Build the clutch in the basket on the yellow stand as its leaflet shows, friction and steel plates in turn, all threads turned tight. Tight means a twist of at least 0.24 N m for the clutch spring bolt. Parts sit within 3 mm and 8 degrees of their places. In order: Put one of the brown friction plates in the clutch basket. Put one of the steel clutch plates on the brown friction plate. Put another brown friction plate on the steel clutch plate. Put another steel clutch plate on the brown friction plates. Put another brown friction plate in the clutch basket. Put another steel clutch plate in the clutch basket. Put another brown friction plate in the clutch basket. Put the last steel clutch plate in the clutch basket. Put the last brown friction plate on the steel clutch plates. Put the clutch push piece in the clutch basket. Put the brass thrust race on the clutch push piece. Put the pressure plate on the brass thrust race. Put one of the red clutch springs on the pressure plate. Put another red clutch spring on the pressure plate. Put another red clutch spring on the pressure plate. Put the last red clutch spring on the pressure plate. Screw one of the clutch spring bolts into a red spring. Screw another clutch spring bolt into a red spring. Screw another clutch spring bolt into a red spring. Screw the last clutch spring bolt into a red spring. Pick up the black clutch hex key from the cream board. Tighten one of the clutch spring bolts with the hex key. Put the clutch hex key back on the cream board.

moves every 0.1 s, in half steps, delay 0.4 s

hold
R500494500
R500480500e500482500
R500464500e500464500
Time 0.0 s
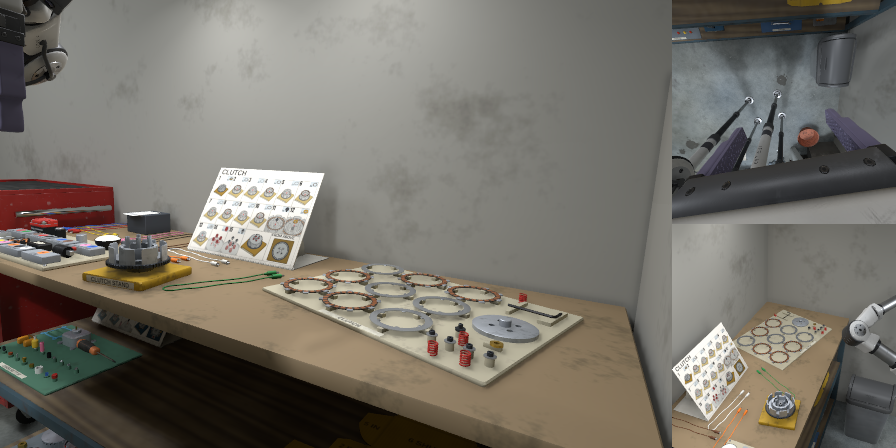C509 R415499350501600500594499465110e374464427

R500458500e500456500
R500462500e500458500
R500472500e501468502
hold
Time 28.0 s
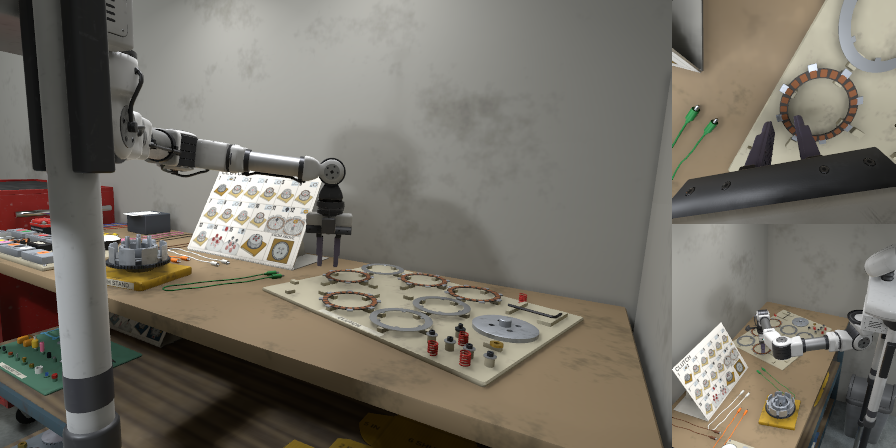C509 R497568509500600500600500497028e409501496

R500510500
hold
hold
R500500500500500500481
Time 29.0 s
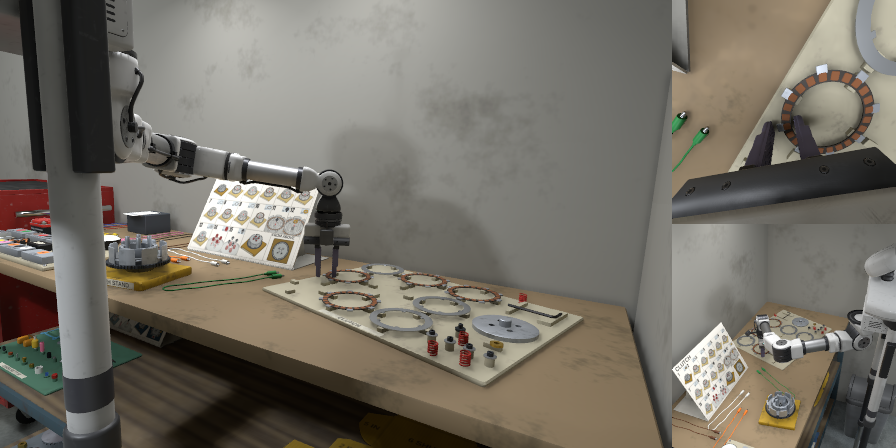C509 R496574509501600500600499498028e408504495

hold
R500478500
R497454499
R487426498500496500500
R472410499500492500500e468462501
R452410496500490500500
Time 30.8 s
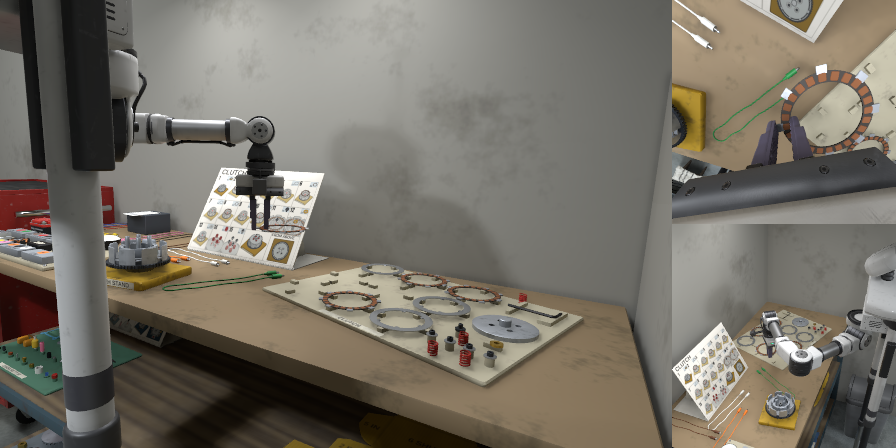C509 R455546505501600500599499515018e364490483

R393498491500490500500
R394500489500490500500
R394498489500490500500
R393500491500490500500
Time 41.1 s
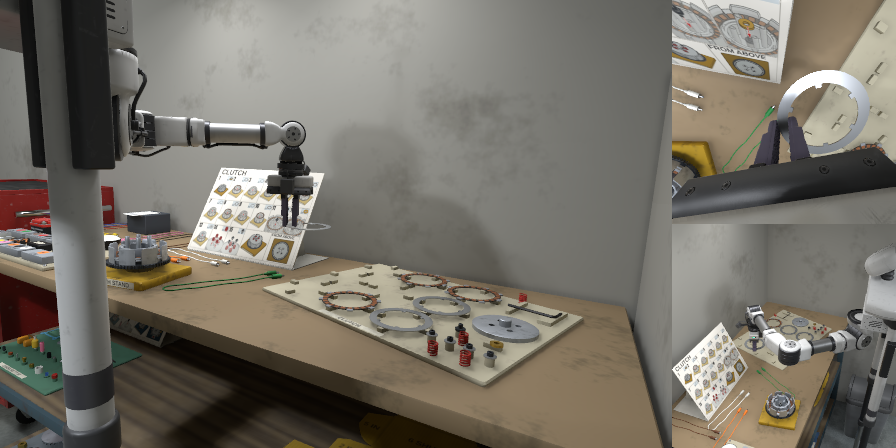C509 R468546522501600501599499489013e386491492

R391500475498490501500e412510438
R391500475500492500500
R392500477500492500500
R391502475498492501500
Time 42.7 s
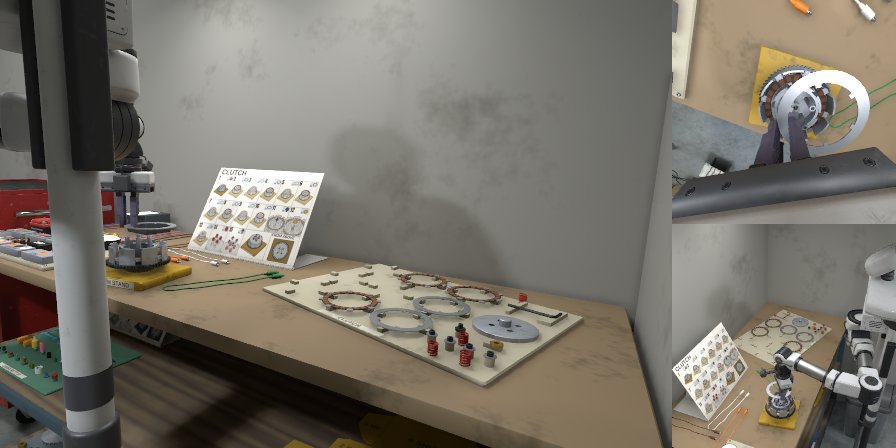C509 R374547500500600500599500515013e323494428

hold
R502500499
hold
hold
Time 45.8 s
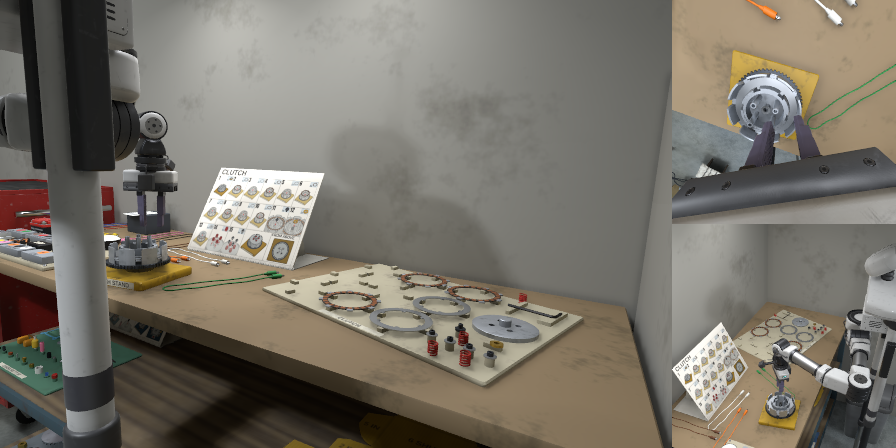C509 R394545501500600500599500513028e326493438

R608500481502504499500
R608500475502504499500
R608500470499506498500
R607500466
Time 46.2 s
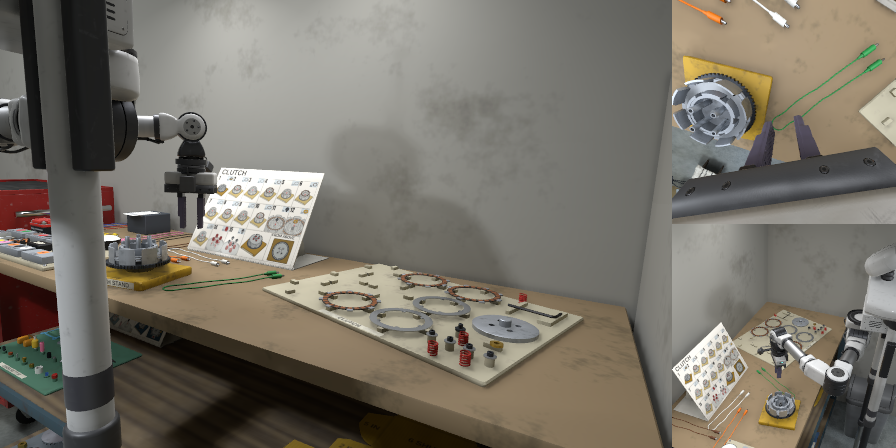C509 R418545499500600500599500510028e336491456

R604500463500504500500e589502566
R602500458500504500500
R600500454500504500500
R597500451500504500500
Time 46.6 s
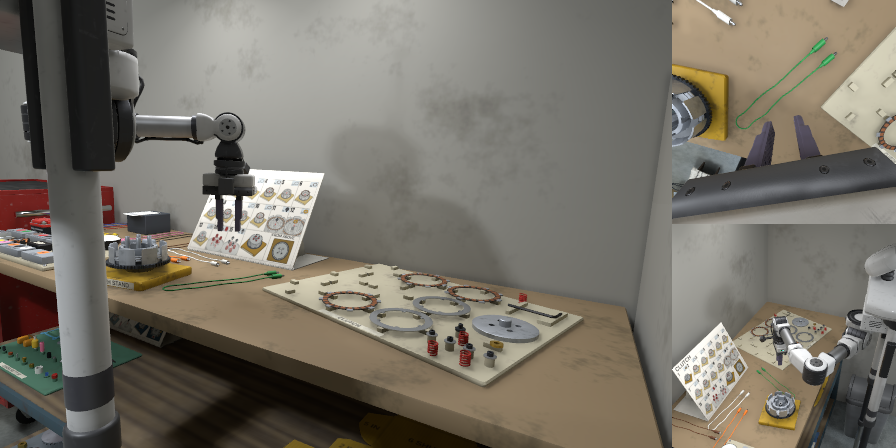C509 R442545493500600500600500506028e351490474

R596500447499504498500
R594504443499504498500
R591510440500504500500
R586526438500506500500
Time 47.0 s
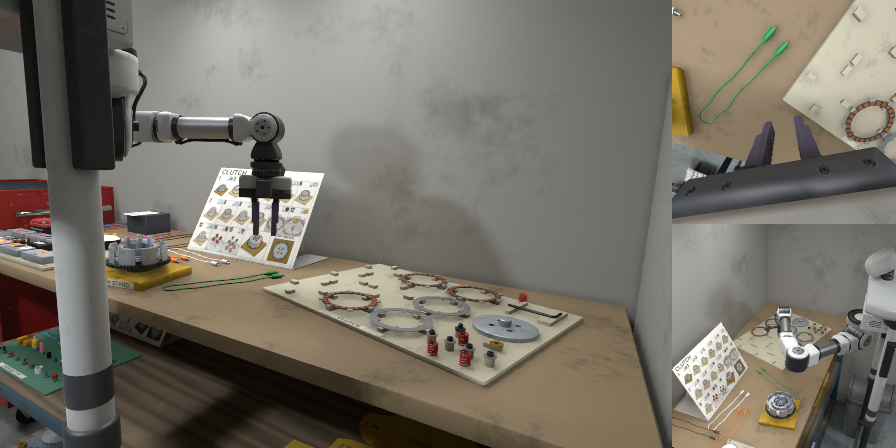C509 R464545484499600500600501504028e372489487

R577544443
R559566451499504498500
R542578464499504498500
R522570479
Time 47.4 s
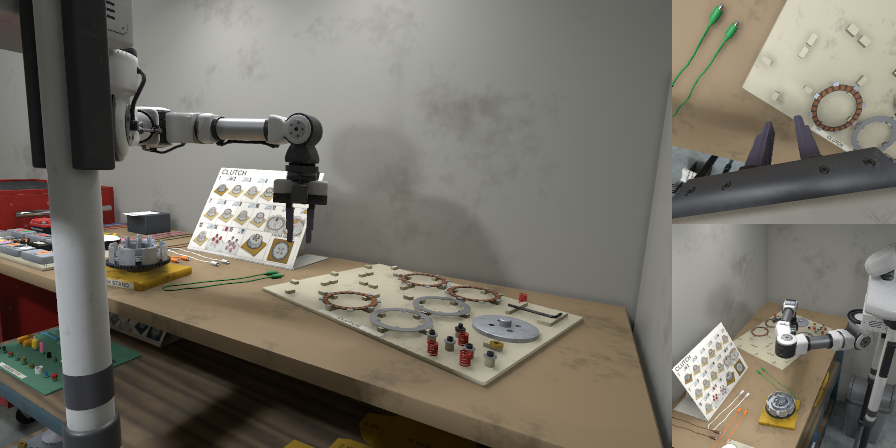C509 R485547472499600500600501501028e395488495

R508550493e510532499
R500526500e499522498
hold
hold
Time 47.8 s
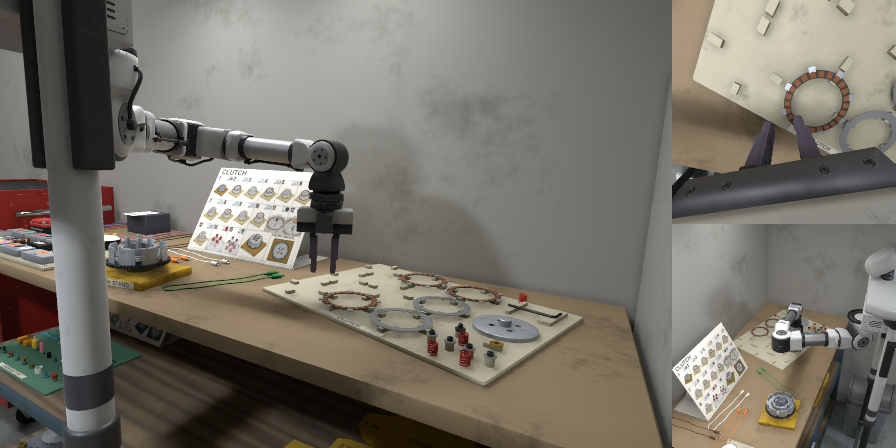C509 R497561462500600500600500498028e413494496

hold
hold
R500514500
R498528501502502499500
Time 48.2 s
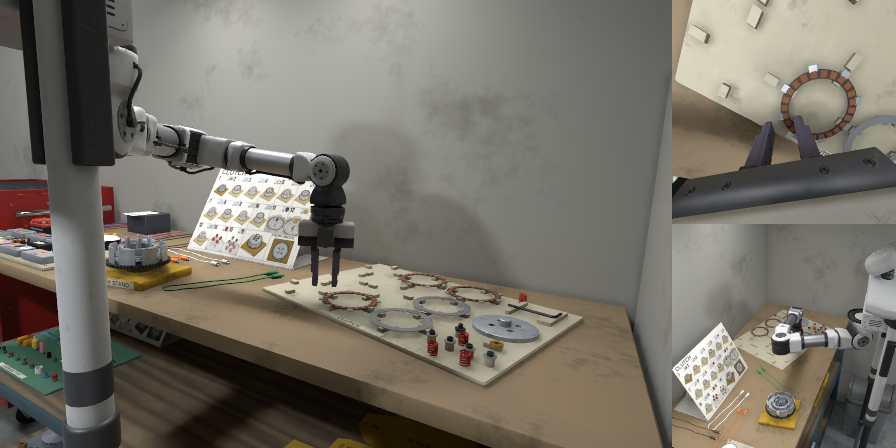C509 R497566462500600500600500498028e414499496

R498530501
R497526499499500498500
R500520500
R500516500
R500510500
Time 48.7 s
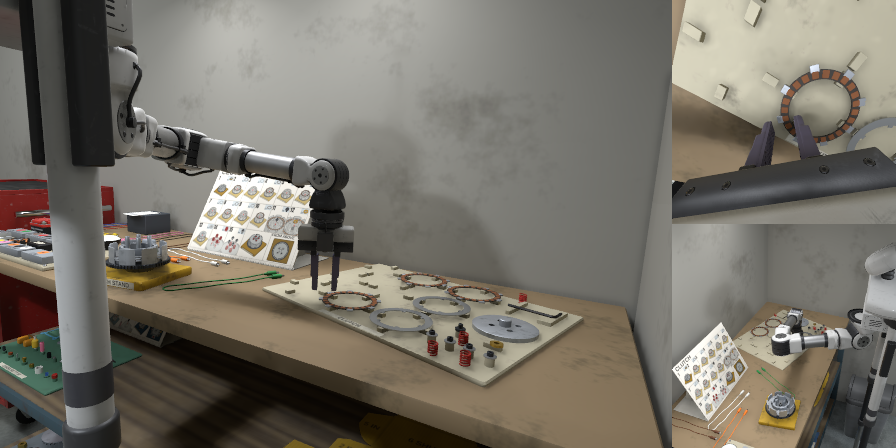C509 R497569462500600500600500497028e414500496

hold
hold
R500500500500500500481
hold
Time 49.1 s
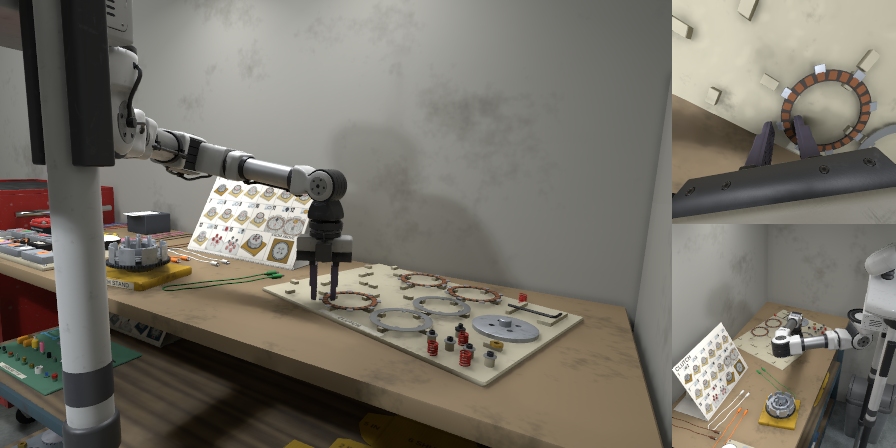C509 R497574462501600500600499497028e414503495

hold
hold
hold
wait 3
R500478500
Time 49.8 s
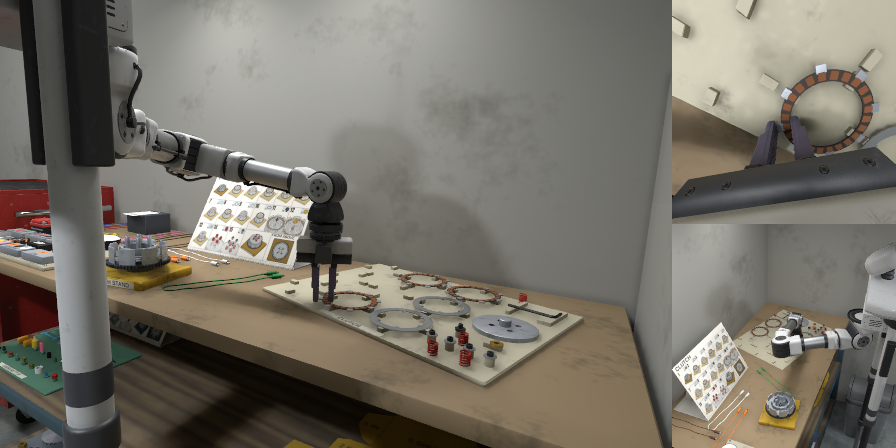C509 R497575462501600500600499497018e414503495

R499454503
R491428510500496500500
R481412517500492500500
R462412530500490500500e451458500
R446424540500490500500
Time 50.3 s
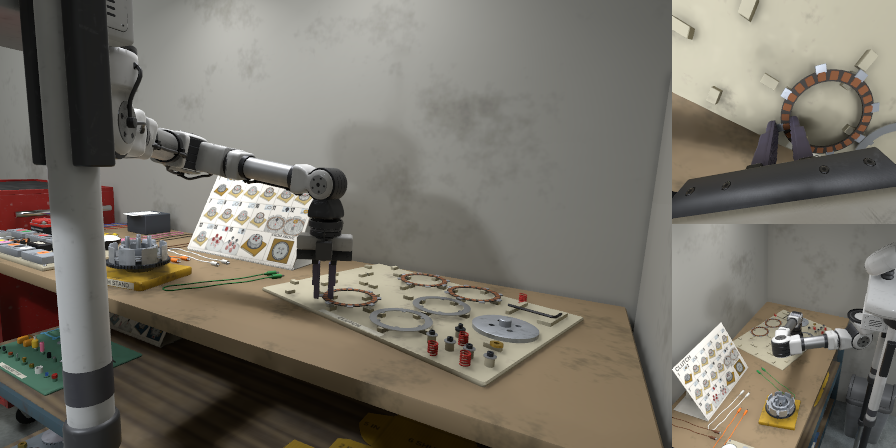C509 R497573462501600500600499497018e414502496

R431442550500492500500
R421460553499492503500
R416478555499490503500
R411490555500490500500e398504470
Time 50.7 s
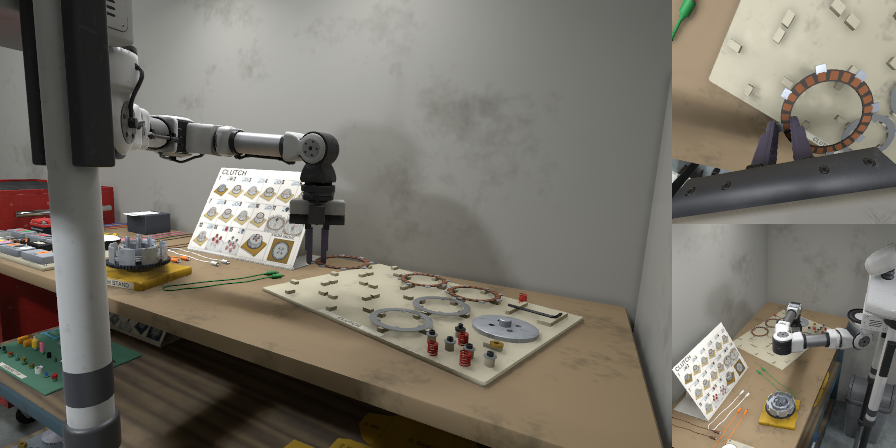C509 R491554467501600500600499503018e407493496

R406496552500490500500
R404500547501490502500
R405500542501492502500
R404500540500492500500
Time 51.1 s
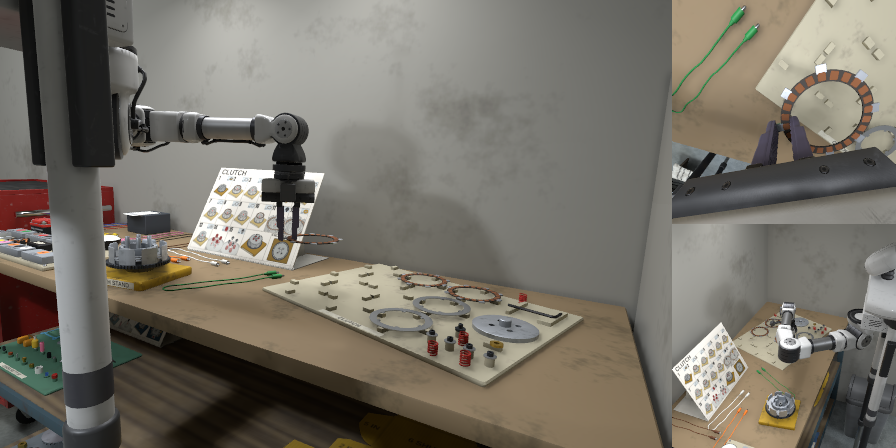C509 R473546478501600500600499510018e387488493

R402500535500490500500
R399500532500490500500
R398500530500490500500e424506429
R399500525501490502500e428510428
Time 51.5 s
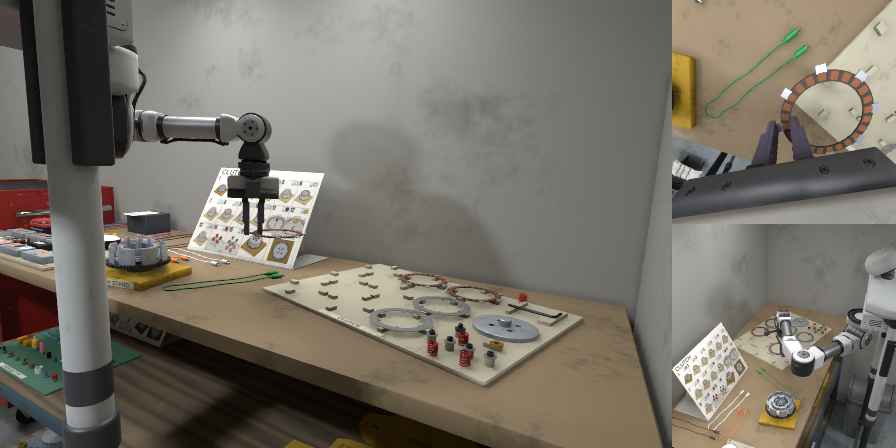C509 R452546488501600500599499516018e365489483

R397500520501492502500
R395500516498492501500
R396500511498490501500
R395500508501490502500
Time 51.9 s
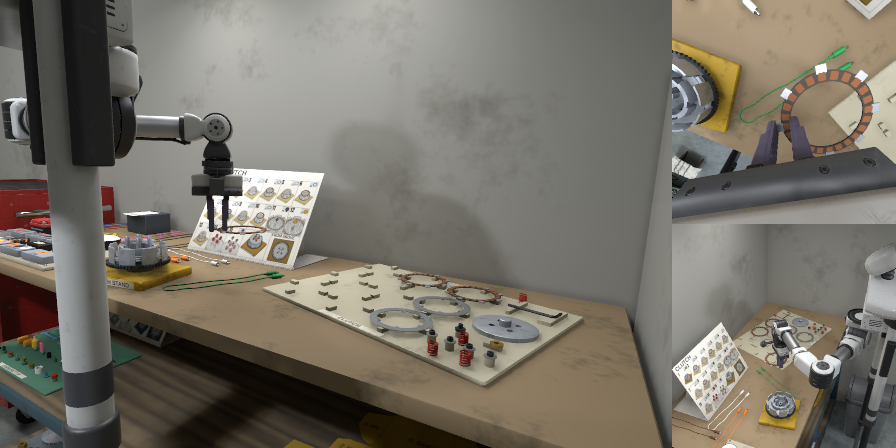C509 R432546494501600500597499523018e346490468

R395500503501490502500
R394500499500490500500e463506413
R395500497500492500500e467510414
R396500494500492500500e476504419
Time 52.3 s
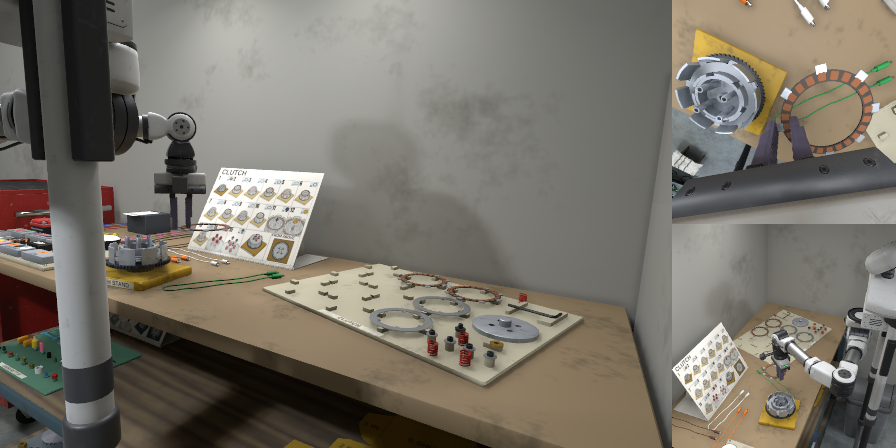C509 R410546497501600500596499530018e333491451

R407506490501492502500e482504430
R422514489501492502500
R454520495
R482522498498498501500
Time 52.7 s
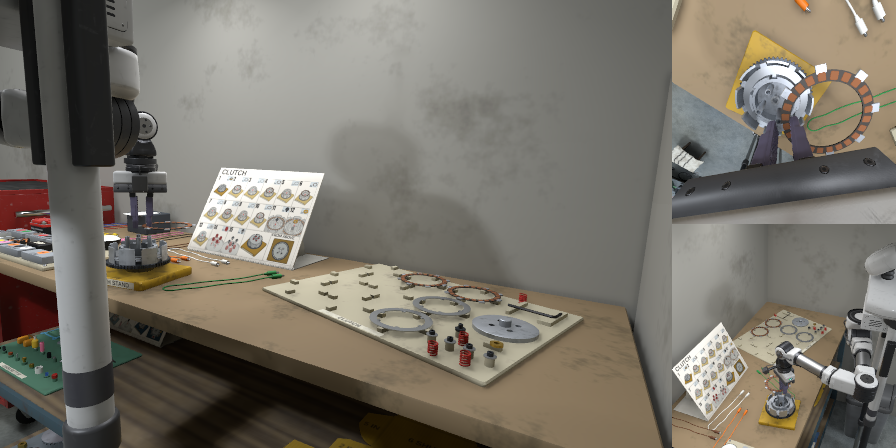C509 R384546497501600500593499537018e324492432

R497514499
R500504500500500500500
hold
hold
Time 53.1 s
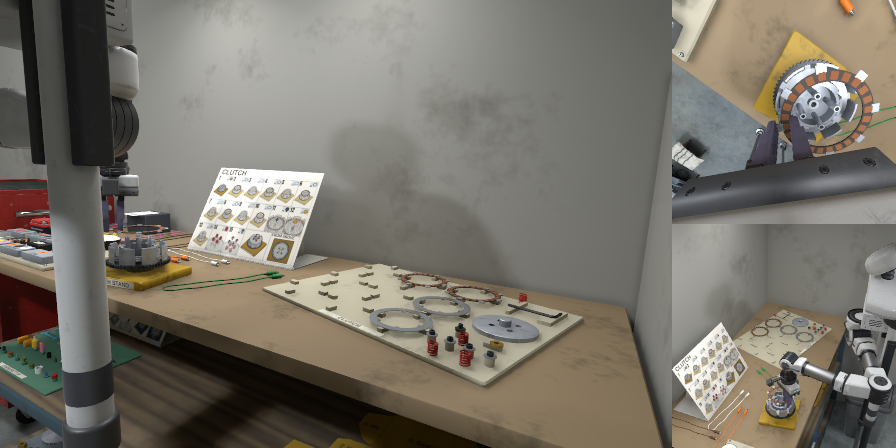C509 R370549495500600500591500541018e322493419

hold
R500510500502500499500
R500520500
R500520500
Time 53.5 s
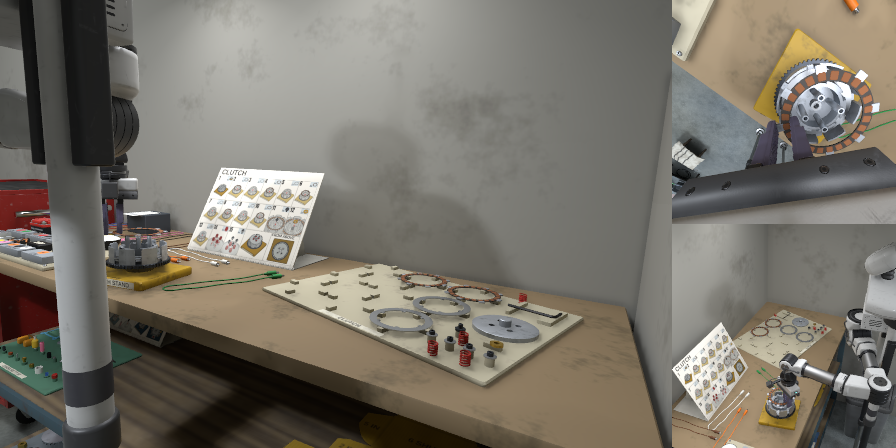C509 R370550495500600500591500541018e322494419

R500518500502500499500
R500516500
R500514500500500500510
R500508500500500500509
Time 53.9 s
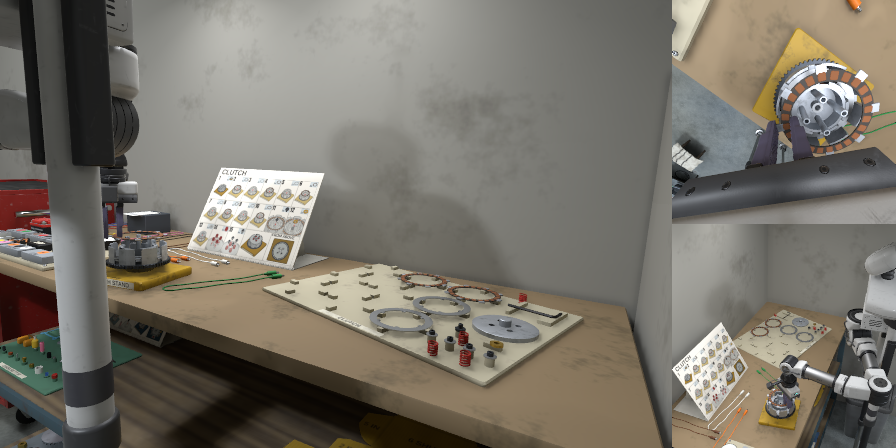C509 R370553495500600501591500541018e322495419

hold
hold
hold
hold
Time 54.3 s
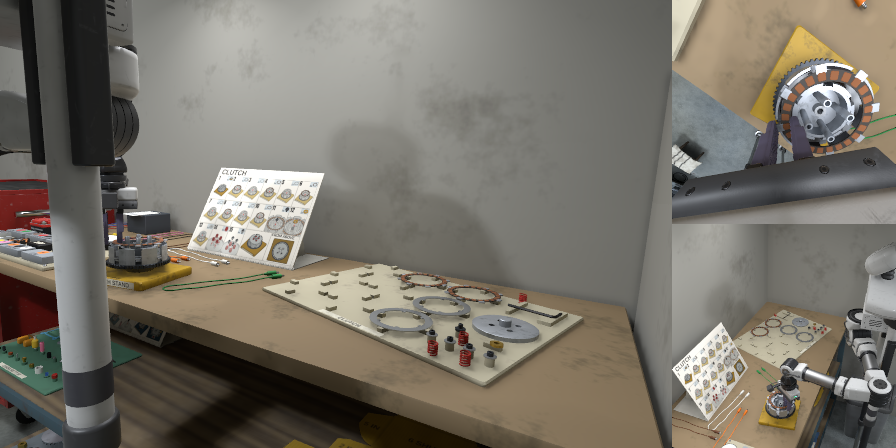C509 R370556495500600501591499541018e322497418

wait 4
R500488500
R500476500
R500462500
R507454502
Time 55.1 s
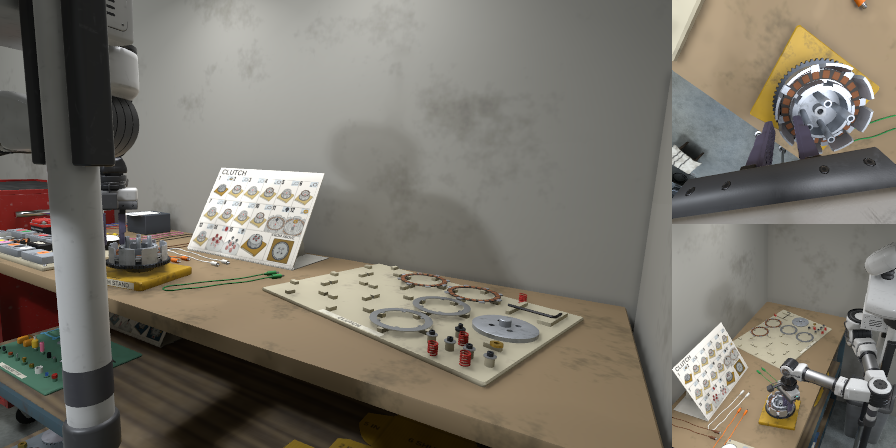C509 R370556495500600501591499541027e322497418

R539460509500506500500
R577472519500510500496
R600488520498512501500
R607498515498512501500
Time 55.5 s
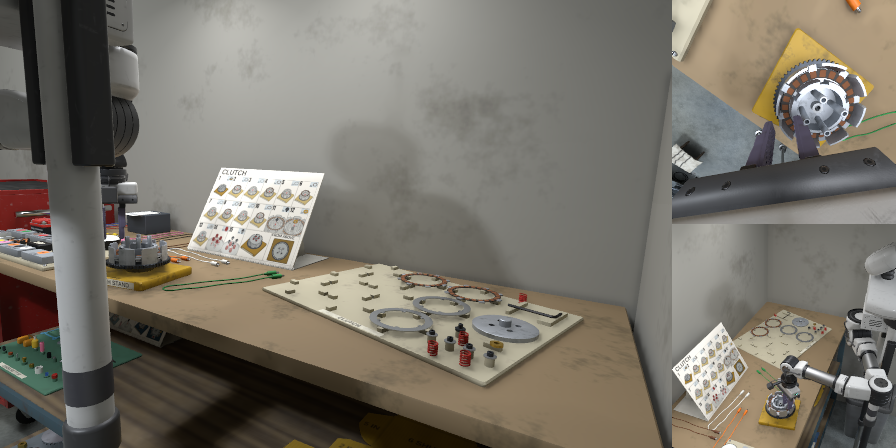C509 R370553495500600501591499541027e321495418

R607500509500514500500e531506587
R607500502501514497500e538504584
R609500495499512498500e539500581
R609500489500512500500
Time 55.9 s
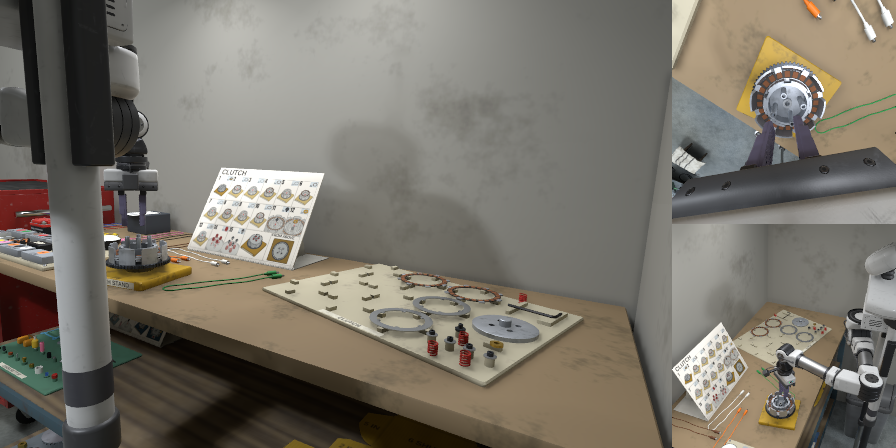C509 R384545498500600501594500535027e324491431

R606500482500512500500
R604500476500512500500
R604500470500512500500
R602500466499512498500
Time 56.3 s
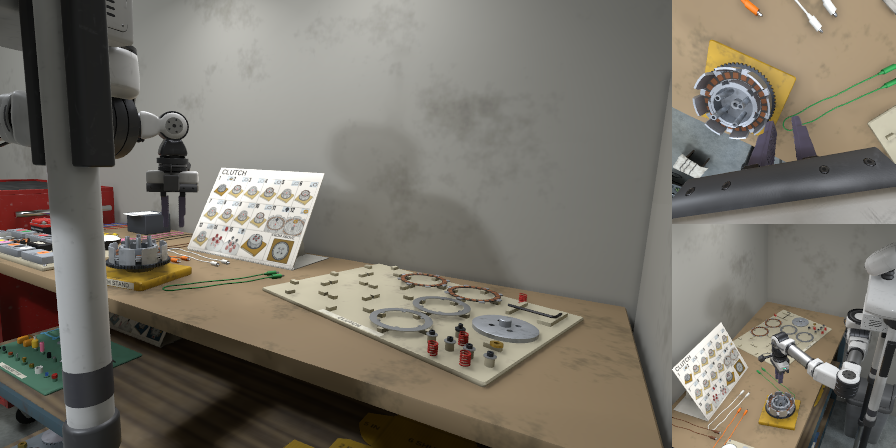C509 R407545499500600501597499526023e332491450

R600500460499512498500
R599500456500514500500
R598500453500514500500
R596500449500512500500
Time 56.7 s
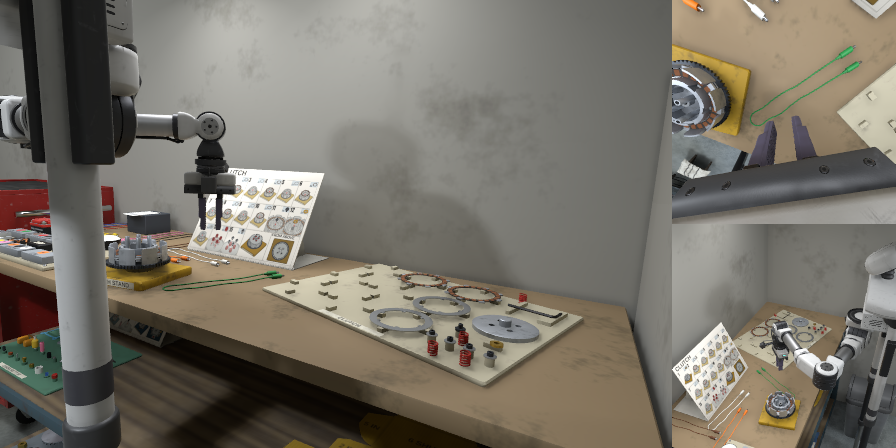C509 R431545495500600501599500517023e345489467

R593500446499512498500e594504549
R591500445499512498500e600506543
R590500443500512500500
R592498442500512500500
